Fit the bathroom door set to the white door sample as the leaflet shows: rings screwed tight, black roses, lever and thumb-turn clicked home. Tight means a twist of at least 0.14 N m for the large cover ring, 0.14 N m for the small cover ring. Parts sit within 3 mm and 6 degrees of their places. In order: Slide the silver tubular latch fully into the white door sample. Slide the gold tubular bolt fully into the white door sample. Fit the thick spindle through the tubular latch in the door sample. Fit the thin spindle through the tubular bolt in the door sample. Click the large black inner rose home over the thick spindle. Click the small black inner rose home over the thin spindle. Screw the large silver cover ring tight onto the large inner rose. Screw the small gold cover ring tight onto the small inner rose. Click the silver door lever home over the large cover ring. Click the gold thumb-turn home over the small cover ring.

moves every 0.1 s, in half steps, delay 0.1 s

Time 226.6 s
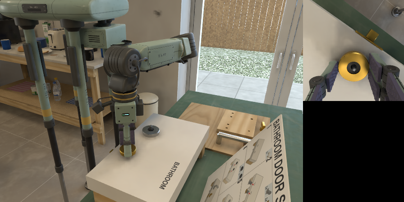C525 R480594381500600499487501599046e526541459

R500500500500500500495
R500502500
R500504500500522500500
R500504500501560498500
R500504500501584498500
R500504500500592500500
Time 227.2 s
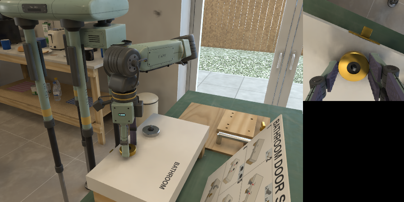C525 R480594381500600499517501599046e526542458

R502504501502592501500
R500502500500592500500
R500502500500594500500
R500502500501594498500
R500502500501586498500
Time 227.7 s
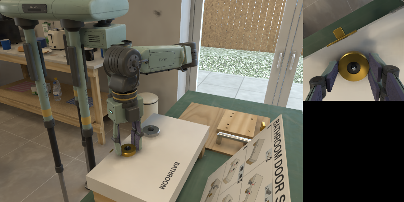C525 R480594381499600500586501551046e528548457

R500502500500570500500
R500502500500552500500
R500502500500538500500
R500502500500526500500
hold
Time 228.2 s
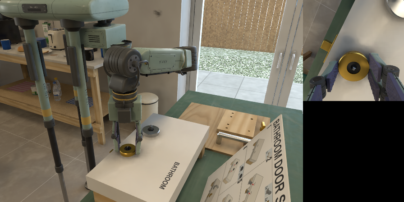C525 R480594381499600500600501499046e528551456

R500502500501504498500
hold
hold
R500502500500502500511
R500500500
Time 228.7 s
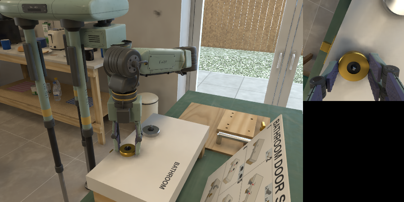C525 R480594381499600500600501497046e528551455

hold
hold
hold
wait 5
R500502500
hold
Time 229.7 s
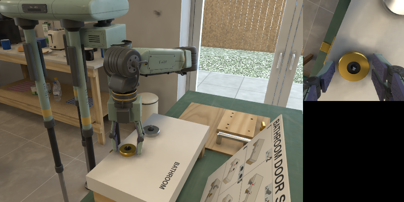C525 R480594381499600500600501497057e528551455

hold
hold
R502476501498498499480
R503454502498496499500
R509446504497488498500
R515450506494476495500
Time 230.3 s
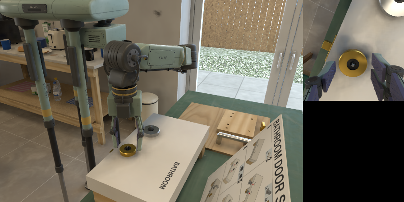C525 R480588381500600499600500499048e527547456

R525466513490462493500
R533486519486452492500
R543498522482440491500
R545500523477436491500
R545500523475436494500
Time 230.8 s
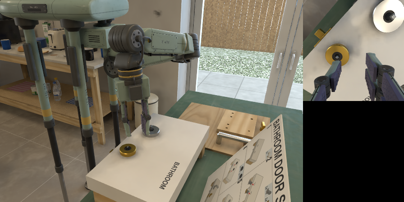C525 R489582386510599488591496542037e532540468

R547500525472434497500
R545502523474436501500
R547502525473434503500
R545500526474434505500
R545500526474436508500e519512544
